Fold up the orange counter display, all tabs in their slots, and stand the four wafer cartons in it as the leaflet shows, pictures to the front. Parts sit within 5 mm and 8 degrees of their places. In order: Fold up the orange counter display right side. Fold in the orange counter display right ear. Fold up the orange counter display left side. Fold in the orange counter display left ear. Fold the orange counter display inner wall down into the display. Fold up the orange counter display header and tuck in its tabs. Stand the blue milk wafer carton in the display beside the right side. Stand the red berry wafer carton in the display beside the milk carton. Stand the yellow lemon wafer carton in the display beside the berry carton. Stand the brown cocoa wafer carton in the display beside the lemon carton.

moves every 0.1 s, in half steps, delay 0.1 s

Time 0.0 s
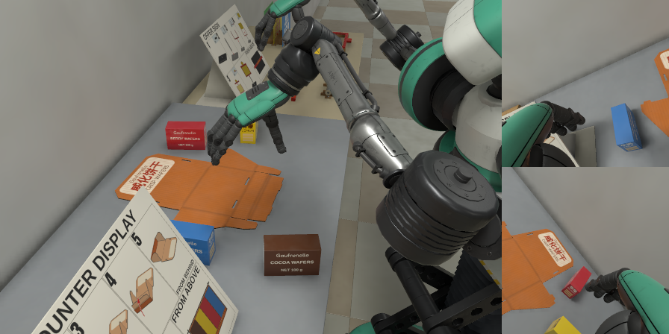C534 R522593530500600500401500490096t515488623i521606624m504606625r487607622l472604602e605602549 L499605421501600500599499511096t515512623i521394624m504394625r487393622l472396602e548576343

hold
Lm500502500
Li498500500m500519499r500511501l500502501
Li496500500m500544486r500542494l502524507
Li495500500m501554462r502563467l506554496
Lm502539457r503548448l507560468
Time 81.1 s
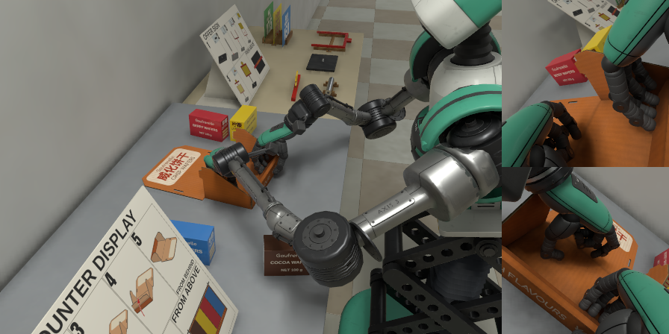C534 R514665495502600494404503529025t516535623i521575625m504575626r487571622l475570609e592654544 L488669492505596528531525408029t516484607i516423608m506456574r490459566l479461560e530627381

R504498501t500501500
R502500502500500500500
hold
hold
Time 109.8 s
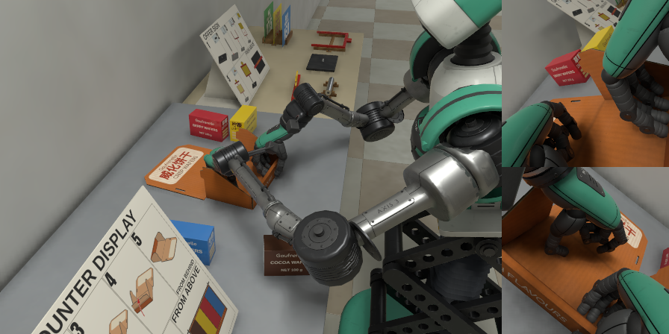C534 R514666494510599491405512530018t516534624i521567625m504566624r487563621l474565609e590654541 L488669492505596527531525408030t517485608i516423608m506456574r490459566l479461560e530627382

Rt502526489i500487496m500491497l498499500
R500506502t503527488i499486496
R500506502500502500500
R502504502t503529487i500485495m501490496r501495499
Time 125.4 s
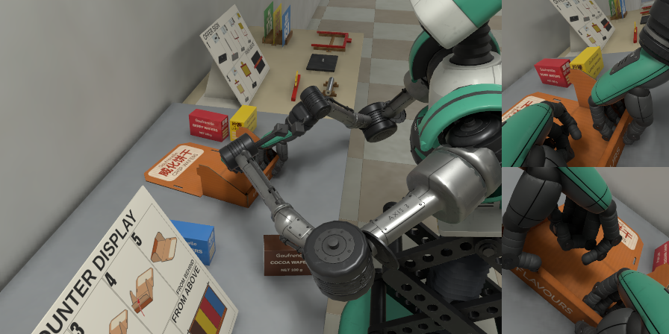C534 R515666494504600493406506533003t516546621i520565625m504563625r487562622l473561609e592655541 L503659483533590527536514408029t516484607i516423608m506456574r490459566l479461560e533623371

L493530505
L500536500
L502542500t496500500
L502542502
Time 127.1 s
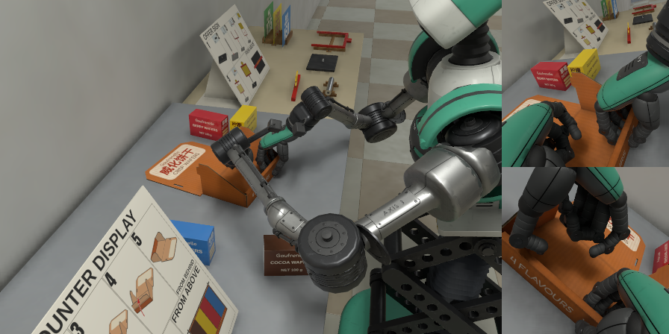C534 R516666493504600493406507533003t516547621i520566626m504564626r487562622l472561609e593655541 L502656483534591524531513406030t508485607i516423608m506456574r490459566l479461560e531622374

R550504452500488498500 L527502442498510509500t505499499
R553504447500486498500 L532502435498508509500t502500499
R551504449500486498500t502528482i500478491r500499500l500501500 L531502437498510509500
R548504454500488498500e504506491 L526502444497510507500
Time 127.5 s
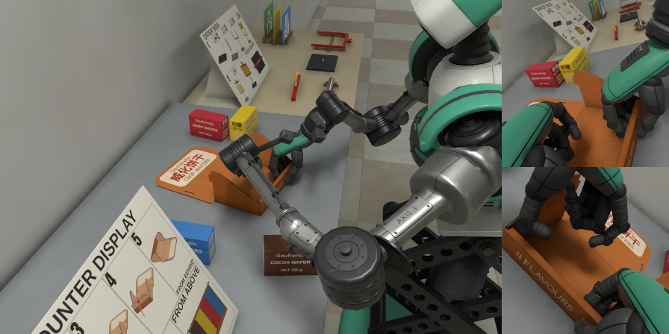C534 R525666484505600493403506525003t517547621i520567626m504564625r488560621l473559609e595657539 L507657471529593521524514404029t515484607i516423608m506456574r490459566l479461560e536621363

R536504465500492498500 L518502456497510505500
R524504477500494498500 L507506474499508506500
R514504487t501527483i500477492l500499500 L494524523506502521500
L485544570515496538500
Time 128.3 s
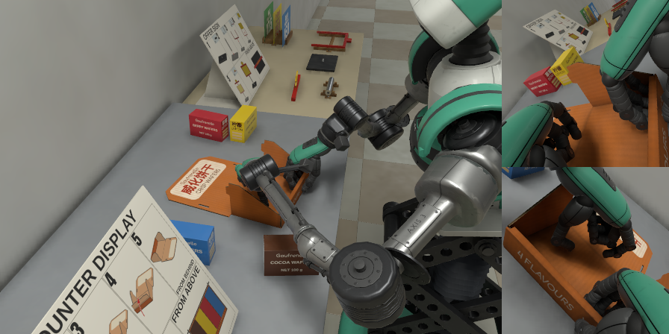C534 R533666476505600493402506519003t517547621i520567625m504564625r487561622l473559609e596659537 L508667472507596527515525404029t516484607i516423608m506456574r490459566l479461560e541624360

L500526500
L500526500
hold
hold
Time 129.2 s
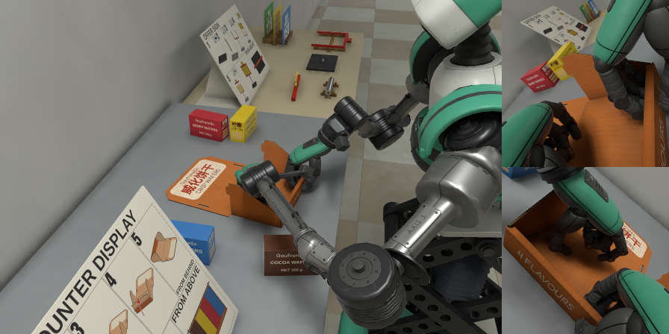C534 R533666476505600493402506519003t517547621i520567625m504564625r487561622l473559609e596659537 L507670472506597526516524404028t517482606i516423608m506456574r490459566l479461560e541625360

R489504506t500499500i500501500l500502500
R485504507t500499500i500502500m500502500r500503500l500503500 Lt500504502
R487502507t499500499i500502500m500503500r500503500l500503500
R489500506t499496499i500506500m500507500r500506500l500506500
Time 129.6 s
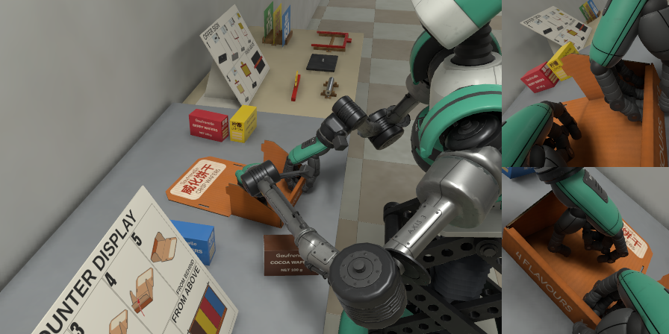C534 R532666477506600493402507518009t518542622i520568625m504564625r487562622l473561609e595659537 L507669472506596526516525404028t516482606i516423608m506456574r490459566l479461560e541625360

R491494504t498487501i500506500m500508501r500506500l500508500 L500526502
R494488503t497484502i501504500m500507501r500504500l500507500 Lt500505501
R500470500t497486502i501500500m500501500
R504452499500498500500t499495501i501497500m500496500 Lt499505501
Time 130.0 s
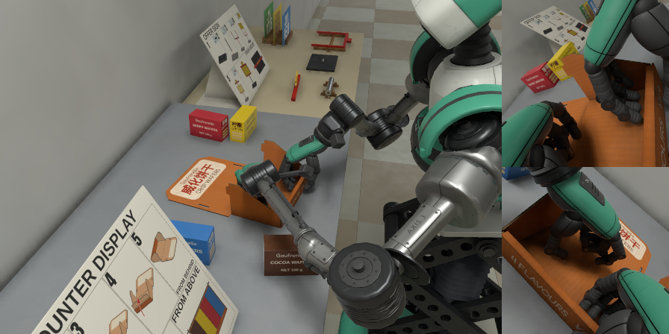C534 R531665477506600493402507519029t516530623i520575625m504573626r487569622l473569609e594658537 L507669472506597526516524404028t516483607i516423608m506456574r490459566l479461560e540625360

R494430511496492503500i500496500
R481420530493486505500t500502500i500496500m500497500
R458424555488478511500i500497500
R437440577483470516500i500498500
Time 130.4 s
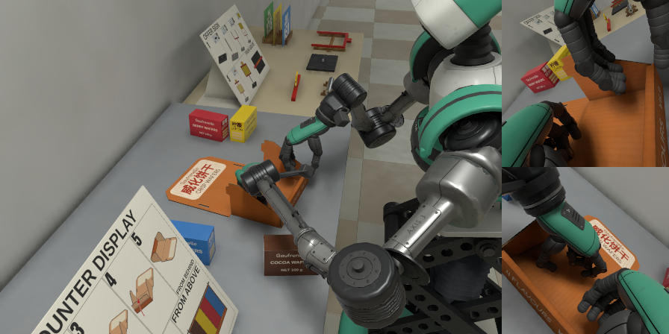C534 R531651480504600491401505513030t515525624i521571625m504569626r487569622l473571609e589656536 L507669472506597526516524404028t516483607i516423608m506456574r490459566l479461560e540625361

R424460590479464518500
R422478592479464520500 Lt499505501
R434494578483470518500
R448502559486478513500
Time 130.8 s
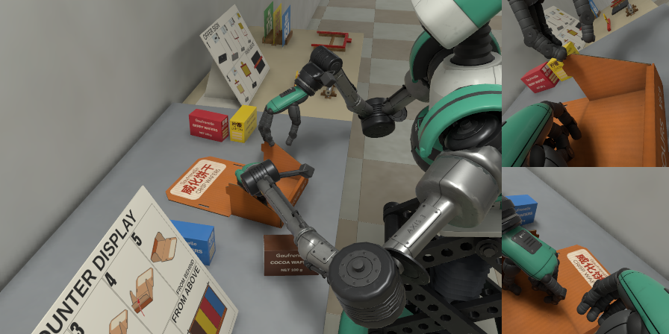C534 R517642496496597478401493489028t515525624i521569625m504569626r487569622l473571609e594653546 L507669472506597525516524404029t516483607i516423608m506456574r490459566l479461560e540625360

R470506532
R486504513496496503500
hold
hold
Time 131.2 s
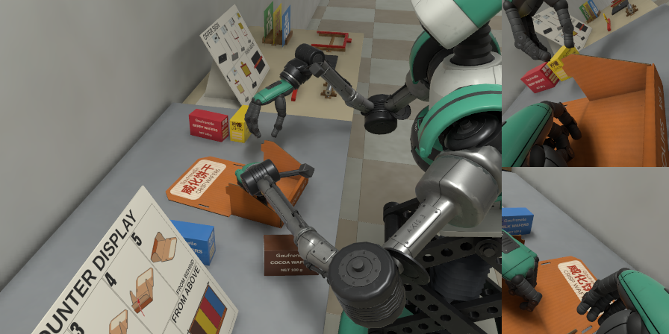C534 R510642504493596471403486479028t515525624i521569625m504569626r487569622l473571609e597653549 L507669472506597525516524404029t516483607i516423608m506456574r490459566l479461560e540625360

hold
Lt500505500
R494504501
R492506500
hold
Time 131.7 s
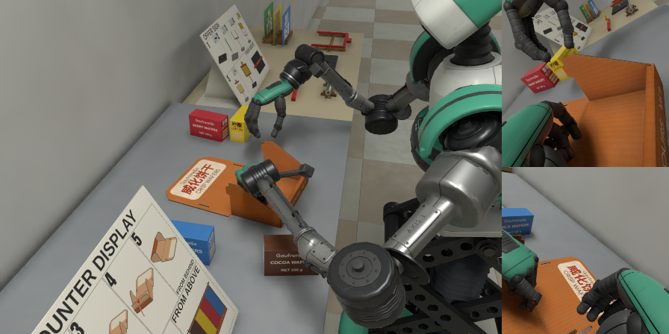C534 R510642504493595471403486479028t515525624i521569625m504569626r487569622l473571609e597653549 L507669472506597525516524404029t516483607i516423608m506456574r490459566l479461560e540625360

hold
R498504500 Lt499505500
R496514503
R497524505502500500500
R496528501
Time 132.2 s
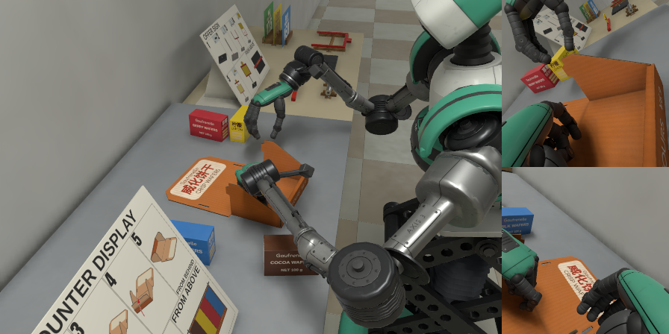C534 R510643504492595471403486479028t515525624i521569625m504569626r487569622l473571609e598653549 L507669472506597525516524404029t516483607i516423608m506456574r490459566l479461560e540625361

R493522497
R493514493
R492506491
hold
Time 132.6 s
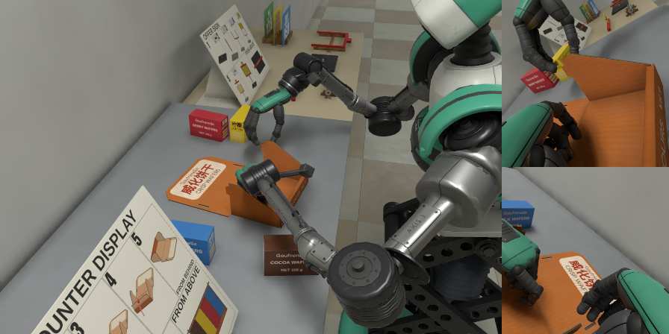C534 R509648503493596472403486479028t515525624i521569625m504569626r487569622l473571609e599654548 L507669473506597525516524404029t516483607i516423608m506456574r490459566l479461560e540625361

hold
hold
R496502499
hold
R496502499
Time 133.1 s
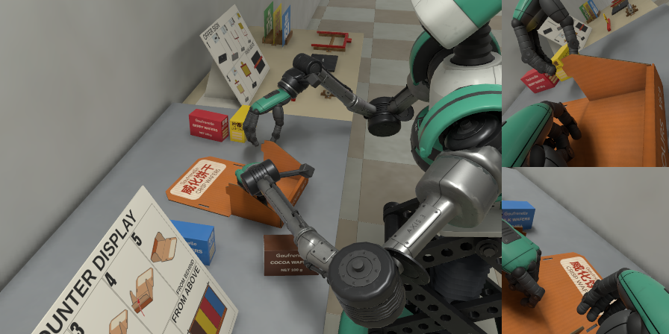C534 R509648503492596472403486479028t515525624i521569625m504569626r487569622l473571609e599654548 L507669473506597525516524404029t516484607i516423608m506456574r490459566l479461560e540625361

Lt500505499
hold
hold
R496502499
R495502497
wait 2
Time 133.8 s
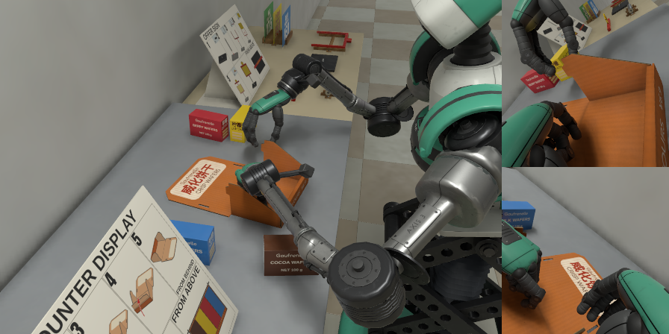C534 R509648502492596472403486479028t515525624i521569625m504569626r487569622l473571609e599654548 L507669473506597525516524404029t516484607i516423608m506456574r490459566l479461560e540625361

hold
R495502495t501500500
R492502489
R492502489
R492502491
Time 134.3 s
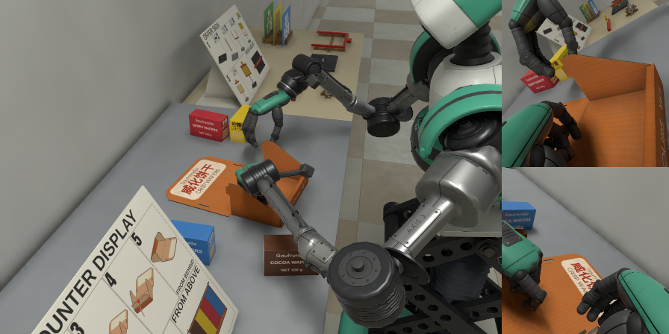C534 R508648501492596472403486479029t514525624i521569625m504569626r487569622l473571609e598654547 L507669473506597525516524404029t516484607i516423608m506456574r490459566l479461560e540625361

hold
hold
hold
R502488508500502500500t502502501 L500502498504502497500
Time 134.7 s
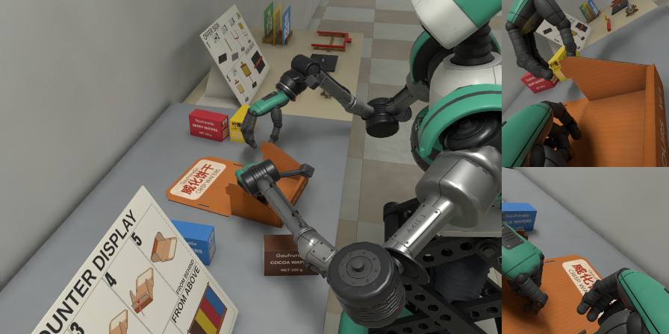C534 R508648500493596472403486479029t514524624i521569625m504569626r487569622l473571609e597654547 L507669473506597525516524404029t516484607i516423608m506456574r490459566l479461560e540625361

R506472511502504502500 L500472498502504498500
R508462500509514502500 L494424501499508496500t501504499
R514462479513524506500t500500499 L490386502495512495500t500499499
R516474456520538510500 L482388493492506491500t500497499e470456516
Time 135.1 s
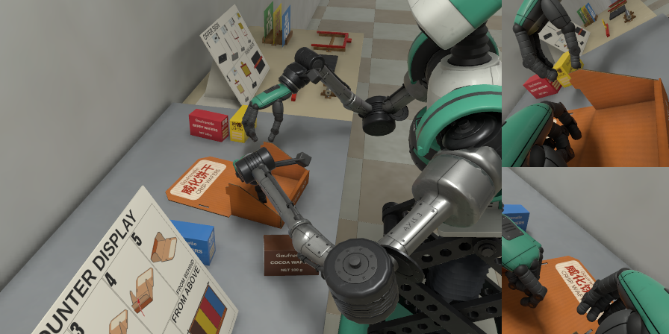C534 R509642501489597476402486485027t516526625i521569625m504569626r487569622l473571609e595653548 L506659472509597524512523403032t516487608i516423608m506456574r490459566l479461560e539623361

R515492442525546514500 L472412481492492489500
R512508437525546514500 L454448464498470488500
R510524437523540514500 L443480450504452489500
R509554441518526517500 L438498443504442489500
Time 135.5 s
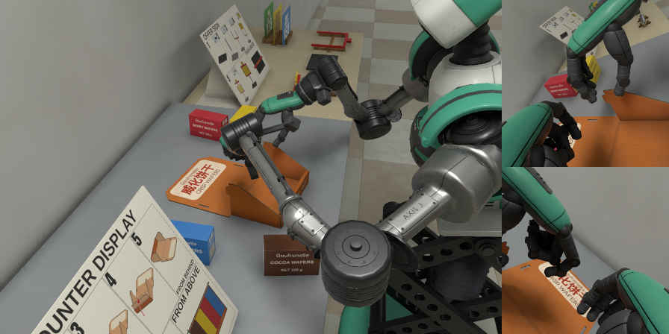C534 R511641490476597498404477513028t516526624i521569625m504569626r487569622l473571609e589653541 L499644467513597522525518405029t516484607i516423608m506456574r490459566l479461560e536615361

R506578448512514520500 L442500444504440491500
R503580461505504515500e535518499 L453500456505450493500
R501564473502500512500e527512505 L465500468503466495500
R500554488e524508508 L481502483501482496500
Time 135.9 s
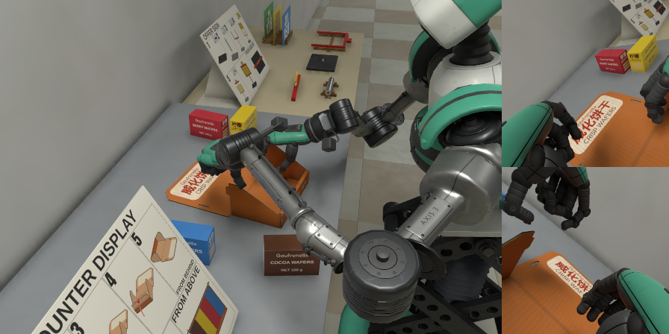C534 R512655480465593508409464519028t516526624i521569625m504569626r487569622l473571609e591657537 L488644457510595529560518422029t516484607i516423608m506456574r490459566l479461560e542612353

R499550496
R500542500 L500500500
R500532500
R500524500
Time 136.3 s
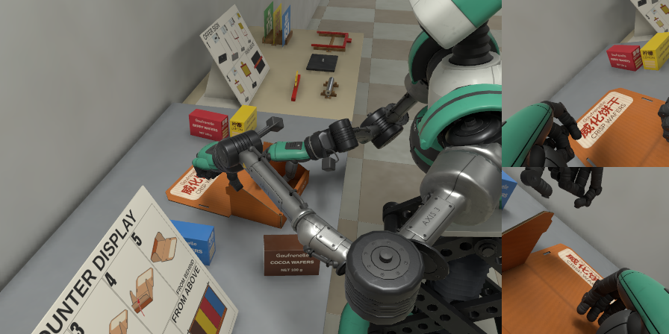C534 R511664479463593508409463519028t516526624i521569625m504569626r487569622l473571609e596658538 L486644456510595530564517425029t516484607i516423608m506456574r490459566l479461560e542612352

R500524500
R498524502t500496502
Rt500493502
Rt500491503
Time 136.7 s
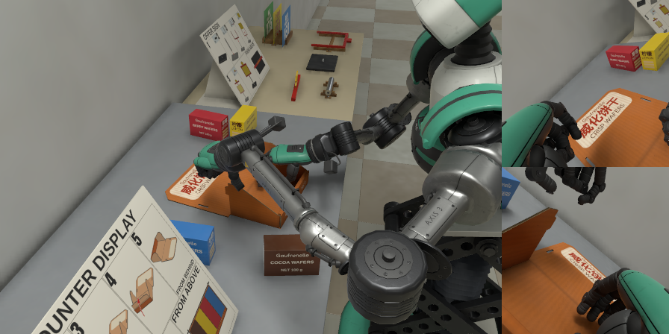C534 R512665479463593507409462519022t515532622i521569625m504569626r487569622l473571609e597658538 L487643456509595530564517425029t516484607i516423608m506456574r490459566l479461560e542612352

Rt500489503
Rt501488503
Rt501487503
Rt501486503 L494502501
Rt501485503
Rt501484503 L494502501
Rt501483503
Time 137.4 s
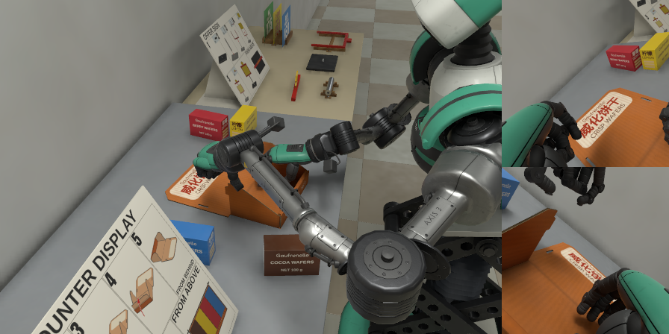C534 R512665479463593507409462519023t515531623i521569625m504569626r487569622l473571609e597659538 L486644456509595530564517425029t516484607i516423608m506456574r490459566l479461560e542612352

Rt501482503 L496502501
Rt501481503
Rt501480503 L496510501
Rt501480503 L496526501
Rt501479503 L496534501
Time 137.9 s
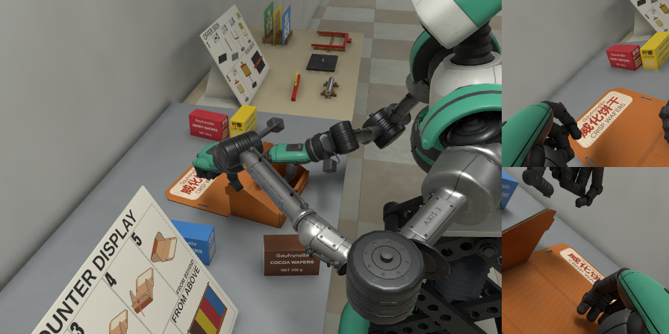C534 R512665479463593507409462519024t515529624i521569625m504569626r487569622l473571609e597658538 L486645456509595530564517425029t516484607i516423608m506456574r490459566l479461560e542612352

Rt501478502 L496530503
L499518506
Rt501477502 L500508510
L500502508
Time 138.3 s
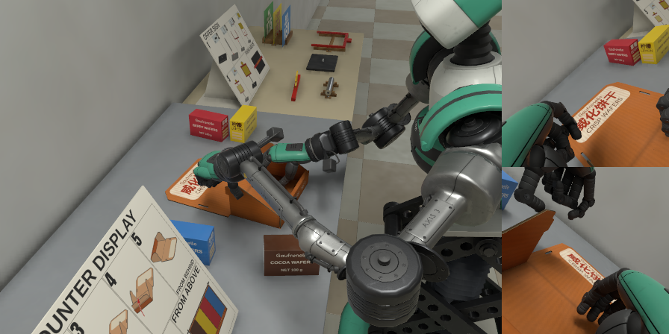C534 R512665479463593507409462519025t515529624i521569625m504569626r487569622l473571609e597658538 L486650457509595530564517425029t516484607i516423608m506456574r490459566l479461560e542614353

Rt501476501 L499502504
hold
Rt501476501
hold
Rt501476502 Lt501500500
hold
Rt501475502
L500500502
Rt501475501
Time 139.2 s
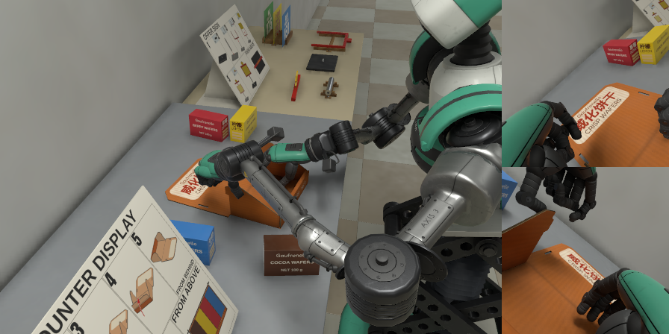C534 R511665479463592507410462519026t515527624i521569625m504569626r487569622l473571609e597658538 L487650457509595530564517425029t516483607i516423608m506456574r490459566l479461560e542614353

hold
L498502500
hold
L499502504t502500500
L502502508
L502500510
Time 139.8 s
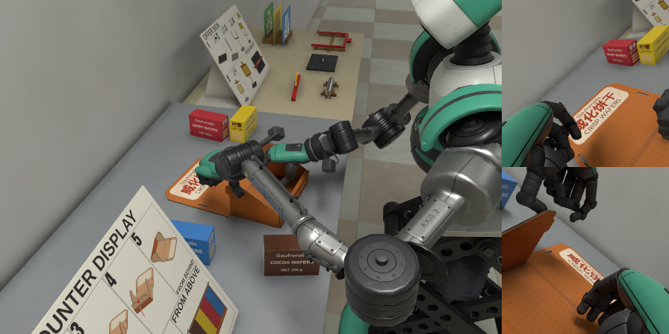C534 R511665479463592507410462519027t515527623i521569625m504569626r487569622l473571609e597658538 L487650458509595530564517425029t516483607i516423608m506456574r490459566l479461560e542614353

L502500510
hold
Lt501500500
hold
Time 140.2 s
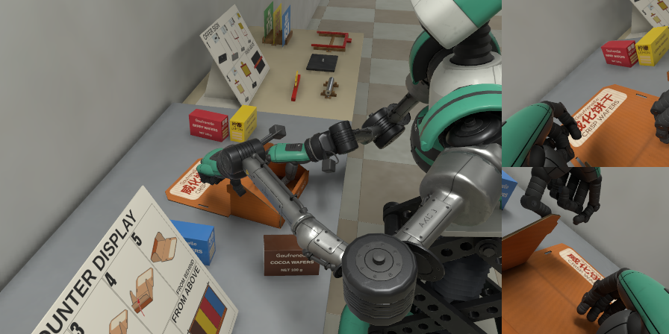C534 R511665479463592507410462519027t515527623i521569625m504569626r487569622l473571609e597658538 L488650459509595530564517425029t516484607i516423608m506456574r490459566l479461560e541615354

L498502500
L496500501498500500500
Rt500475502 L486492503496502503500
L471484508493506503500
L446478529485510507500e453492552
L427478553476516511500t499500500e431488587
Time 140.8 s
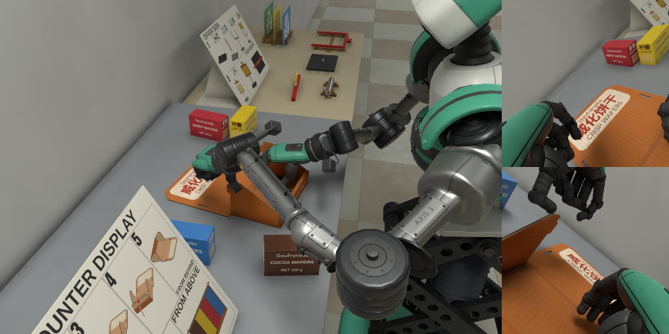C534 R511665479463592507410462519026t515527623i521569625m504569626r487569622l473571609e597658538 L484648460508596526561516423029t517484607i516423608m506456574r490459566l479461560e540614356

L416494571472520514500e426488614
L414516580470522514500
L414534580470522516500
L415546577470522516500
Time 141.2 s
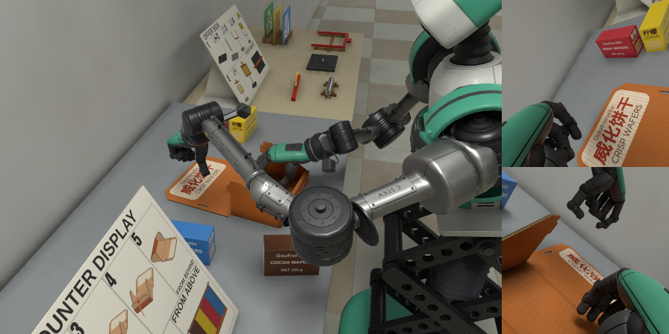C534 R511665479463592507410462519027t515527623i521569625m504569626r487569622l473571609e597658538 L467648475502600506548504412029t516484607i516423608m506456574r490459566l479461560e526612378

L422556570472518515500
L434562561478516514500
L457560539486510511500
L479552516493504507500
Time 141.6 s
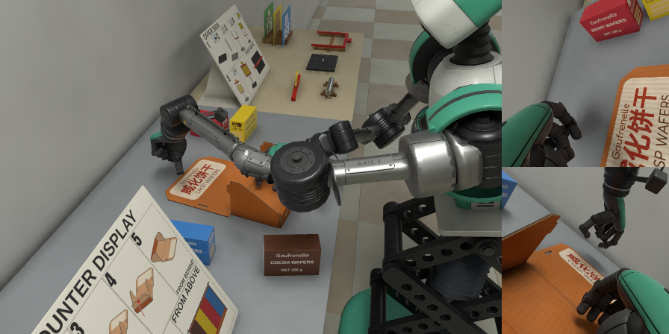C534 R511665479463592507410462519027t516527623i521569625m504569626r487569622l473571609e597658538 L453659488493599489536492407029t516484607i516423608m506456574r490459566l479461560e521610408

L490532502
L496514499500500502500
Rt500475503
hold
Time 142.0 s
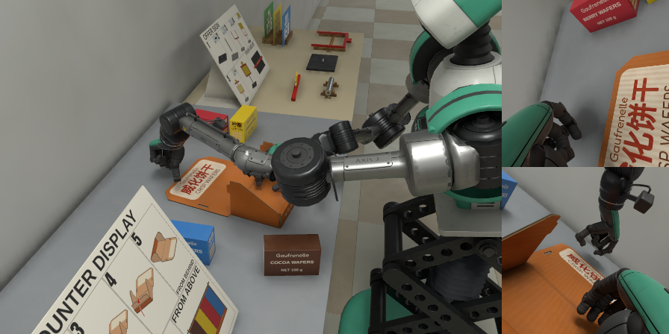C534 R511665479463592507410462519027t515527623i521569625m504569626r487569622l473571609e597658538 L451664489490599487535491407029t516484607i516423608m506456574r490459566l479461560e522611414

L498506500
L500522498
Rt500474500 L504538497
L502538498
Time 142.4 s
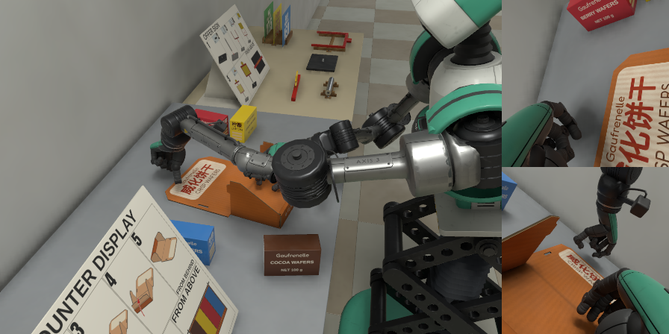C534 R511664479462592507410462519026t515528626i521569625m504569626r487569622l473571609e597658538 L452667488490599487535492407029t516484607i516423608m506456574r490459566l479461560e522612413

L500528498500502500500
Rt500474500 L498514500
Rt500474500
Rt500474500
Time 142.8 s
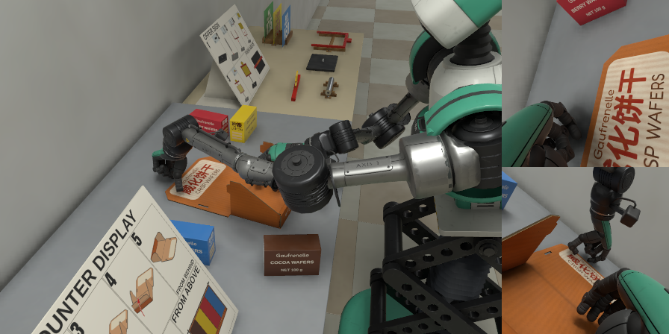C534 R511664479463592507410462519027t515527624i521569625m504569626r487569622l473571609e597658538 L452672488490599488534492406029t516484607i516423608m506456574r490459566l479461560e523615413

hold
L500502500
L507506497
L515508493
L519508490e498502468
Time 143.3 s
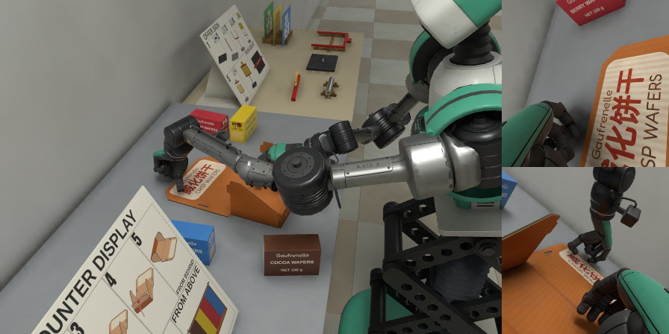C534 R511665479463592507410462519027t516527623i521569625m504569626r487569622l473571609e597658538 L453672488490599488534492406029t516484607i516423607m506456574r490459566l479461560e523615412

L517508491
L511508494
hold
Li501505500
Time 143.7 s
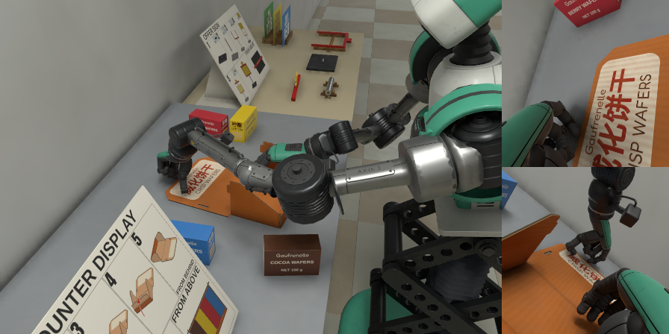C534 R511665479463592507410462519027t515526623i521569625m504569626r487569622l473571609e597658538 L455671486489599488535493407031t516484607i515419608m506456574r490459566l479461560e522616407

Rt500475502
L506508499i501506499
L506502499i501507499
L506494499i501508499
Rt500476502 L504486501i501508499
Rt499477502 L504482501i501508498
